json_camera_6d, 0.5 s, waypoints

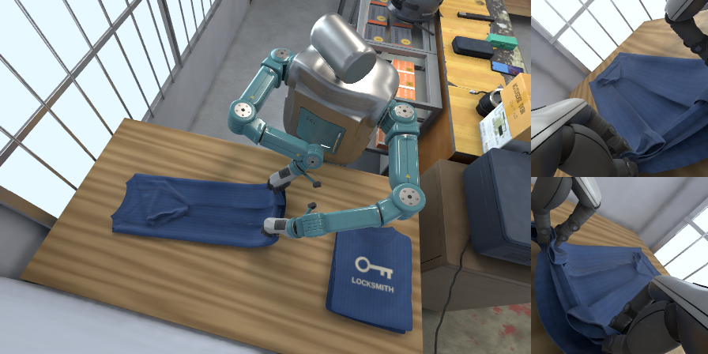R 42 55 1081, -12 50 86, -97 14 -22, 0, tips 15 36 125, 21 49 125, 3 49 125. L 21 200 998, -13 47 87, 98 21 3, 1, tips 16 -34 125, 21 -50 126, 4 -49 125. Base. Camera 1045, 4 -49 -87
{"right": {"position": [0.042, 0.055, 1.081], "rotation": [0.228, 0.854, -0.468, -0.966, 0.136, -0.221], "gripper": 0.000, "thumb": [0.015, 0.036, 0.125], "index": [0.021, 0.049, 0.125], "middle": [0.003, 0.049, 0.125]}, "left": {"position": [0.021, 0.200, 0.998], "rotation": [0.171, -0.856, 0.488, 0.977, 0.211, 0.028], "gripper": 0.001, "thumb": [0.016, -0.034, 0.125], "index": [0.021, -0.050, 0.126], "middle": [0.004, -0.049, 0.125]}, "base": [0.000, 0.000, 0.000]}

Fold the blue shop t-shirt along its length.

{"right": {"position": [0.032, 0.048, 1.071], "rotation": [0.224, 0.855, -0.468, -0.969, 0.145, -0.199], "gripper": 0.000, "thumb": [0.020, 0.077, 0.102], "index": [0.018, 0.022, 0.110], "middle": [0.005, 0.036, 0.117]}, "left": {"position": [0.012, 0.193, 0.988], "rotation": [0.170, -0.852, 0.495, 0.975, 0.218, 0.041], "gripper": 0.000, "thumb": [0.021, -0.075, 0.103], "index": [0.018, -0.021, 0.109], "middle": [0.005, -0.036, 0.117]}, "base": [0.000, 0.000, 0.000]}
